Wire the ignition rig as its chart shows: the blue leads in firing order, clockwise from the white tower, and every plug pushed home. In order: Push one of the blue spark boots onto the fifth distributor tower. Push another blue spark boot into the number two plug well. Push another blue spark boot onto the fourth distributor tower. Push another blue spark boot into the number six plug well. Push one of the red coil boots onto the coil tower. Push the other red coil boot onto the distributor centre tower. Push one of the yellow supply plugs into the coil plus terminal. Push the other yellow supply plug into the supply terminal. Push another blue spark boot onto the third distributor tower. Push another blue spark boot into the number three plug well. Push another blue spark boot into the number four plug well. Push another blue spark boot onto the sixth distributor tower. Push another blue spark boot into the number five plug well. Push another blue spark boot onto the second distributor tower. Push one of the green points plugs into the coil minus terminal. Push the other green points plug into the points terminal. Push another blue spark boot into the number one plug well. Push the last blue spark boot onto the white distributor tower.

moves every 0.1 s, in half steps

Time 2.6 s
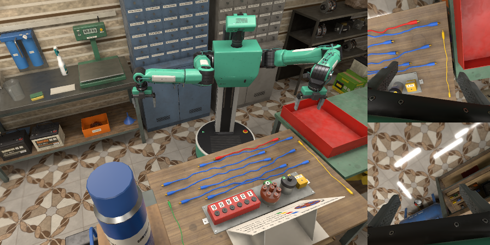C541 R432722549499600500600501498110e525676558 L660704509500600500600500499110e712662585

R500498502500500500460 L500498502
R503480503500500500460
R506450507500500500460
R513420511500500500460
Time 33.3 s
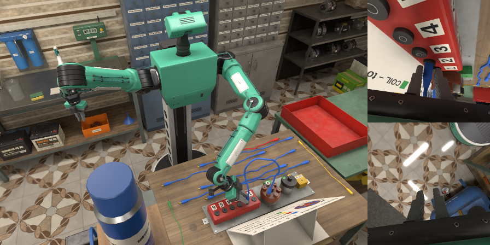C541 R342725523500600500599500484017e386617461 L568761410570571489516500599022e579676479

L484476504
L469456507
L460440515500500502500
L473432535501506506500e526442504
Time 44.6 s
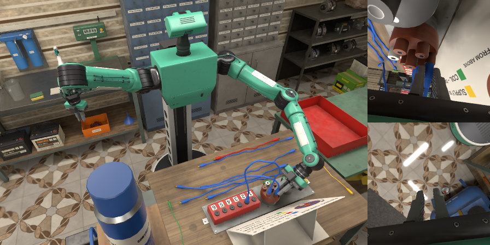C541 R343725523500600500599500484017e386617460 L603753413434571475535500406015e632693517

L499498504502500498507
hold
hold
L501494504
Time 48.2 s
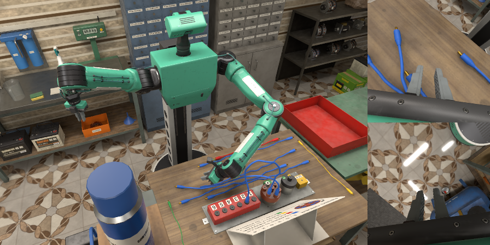C541 R343725523500600500599500484017e386617460 L518767448443574536553499585022e606694494

L413516471502452510500
L419514469501458506500
L432514472498466502500
L448512477496476501500
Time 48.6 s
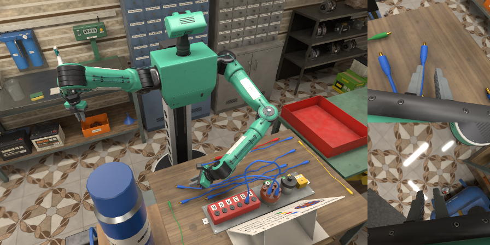C541 R342725523500600500599500484017e386617460 L499771440431571516522499597022e600699493

L471506490498488500500
L489502498498496500500
hold
hold
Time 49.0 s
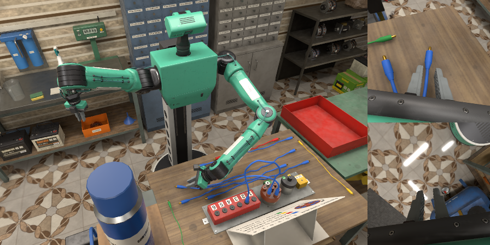C541 R343725523500600500599500484017e386617460 L497772439431571514519500598022e598700492

hold
hold
L479502507e481498490
L455510510500498500500
L451518511
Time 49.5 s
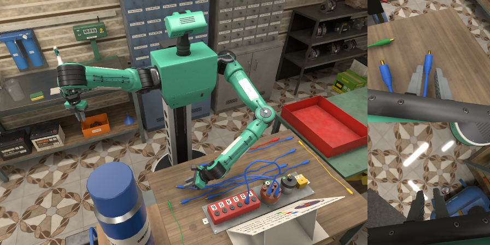C541 R343725523500600500599500484017e386617460 L492773440431571513519500598022e595700491

L463522508500498500500
L479522507
L489522507
L495516503
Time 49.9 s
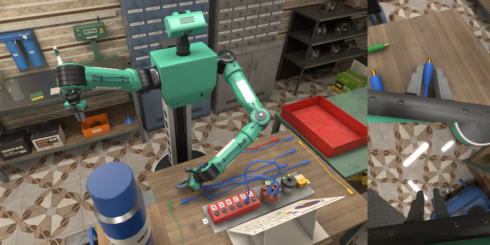C541 R342725523500600500599500484017e386617460 L487778441431571513518500598022e590704490

L497510503
L500506502
L500506502
hold
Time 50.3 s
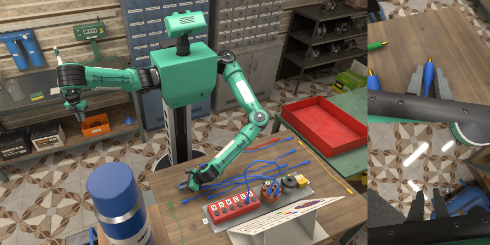C541 R342725523500600500599500484017e386617460 L486780441430571513518500598021e589705490

L500502502
L500502502500500500479
hold
hold
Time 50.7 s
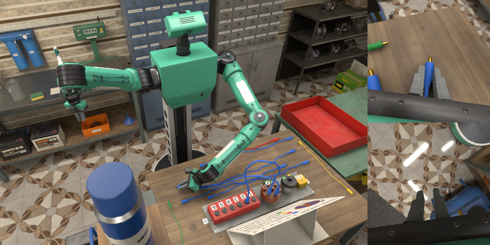C541 R343725523500600500599500484017e386617460 L486780441430571513518500598015e589706490

L501502504
hold
hold
L502500500500500498500
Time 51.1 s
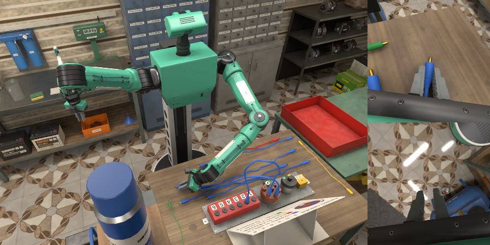C541 R342725523500600500599500484017e386617460 L486780441430571513518500598015e589706490

L506484482498502492500
L513464458496504482500
L520454444493510469500e457420454
L525456441488516456500e437404449
